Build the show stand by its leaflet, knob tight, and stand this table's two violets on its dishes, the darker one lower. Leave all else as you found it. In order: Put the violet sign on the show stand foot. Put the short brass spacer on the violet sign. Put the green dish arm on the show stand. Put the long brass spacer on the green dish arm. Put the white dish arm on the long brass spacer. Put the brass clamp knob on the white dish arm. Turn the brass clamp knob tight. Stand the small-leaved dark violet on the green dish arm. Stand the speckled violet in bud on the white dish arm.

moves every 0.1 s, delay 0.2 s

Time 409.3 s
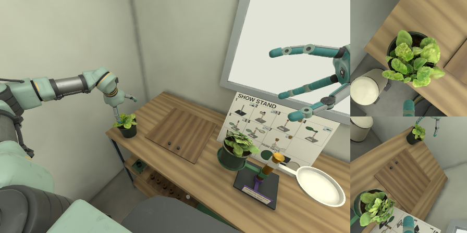C542 R563543321421554528520480596142t500418647i571541647m429541647e627561259 L428620398495596529590492543142t500582647i571459647m429460647e389552322 E525542

L502532501474522497500
L502538500485513498500
L501541498
L500539498499502500500
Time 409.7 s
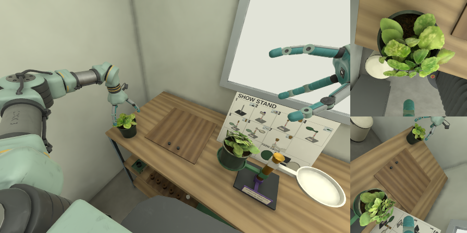C542 R563543321421554527520480596142t500418647i571541647m429541647e627561259 L429632397500600500598500521142t500582647i571459647m429460647e402554332 E525542

L500532498
L500525498
L501516498
hold
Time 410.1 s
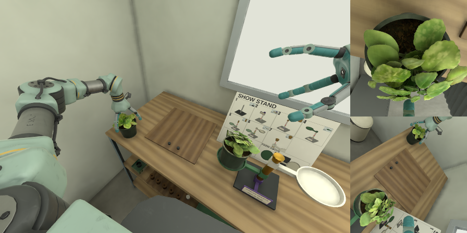C542 R563543321421554528520480596142t500418647i571541647m429541647e627561259 L429643397500600500598500520142t500582647i571459647m429460647e405560334 E525542

hold
hold
hold
hold
Lt500497500i498501500m502501500
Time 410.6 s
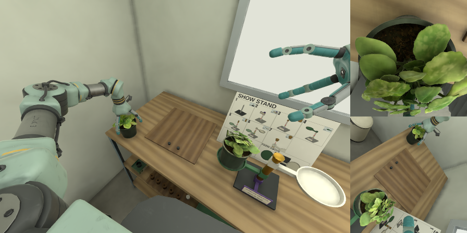C542 R563543321421554528520480596142t500418647i571541647m429541647e627561259 L429645397500600500598500520142t500582647i571459647m429460647e405561334 E525542

Lt500495500i496502500m504502500
Lt500495500i496502500m504502500
Lt500496500i496502500m504502500
Lt500497500i496502500m504502500
Lt500497500m504502500
Lt500497500i497502500m503502500
Lt500497500i497502500m503502500
Lt500497500i497502500m503502500
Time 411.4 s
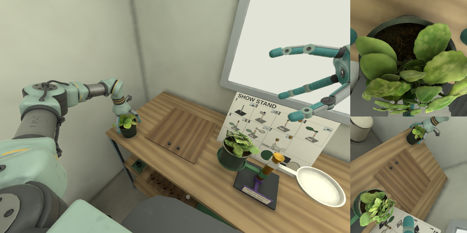C542 R563543321421554527520480596142t500418647i571541647m429541647e627561259 L429645397500600500598500520124t500570647i561465647m440466647e405561334 E525542

Lt500497500i497502500m503502500
Lt500497500i497502500m503502500
Lt500497500i497502500m503502500
Lt500497500i497502500m503502500
Lt500497500i497501500m503502500
Lt500497500i497502500m503502500
Lt500497500i497502500m504502500
Lt500497500i497502500
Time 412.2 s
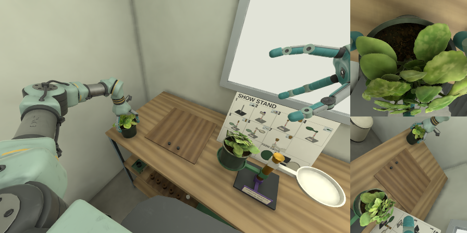C542 R563543321421554527520480596142t500418647i571541647m429541647e627561259 L429645397500600500598500520110t500564647i555469647m446469647e405561334 E525542

Lt500497500i497502500m500499500
Lt500497500i496502500
Lt500497500i501499500
Lt500499500i498501500m502501500
Lt500491500i487507500m513508500
Lt500483499i476514498m524514498
Lt500479499i471517497m528516497
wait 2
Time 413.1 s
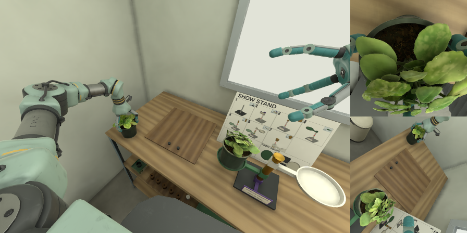C542 R563543321421554527520480596142t500418647i571541647m429541647e627561259 L429645397500600500598500520103t500559647i551471647m448470647e405562334 E525542

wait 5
L501497498
hold
hold
L500487498
L500474498
L500456498
L501441498
L501431498
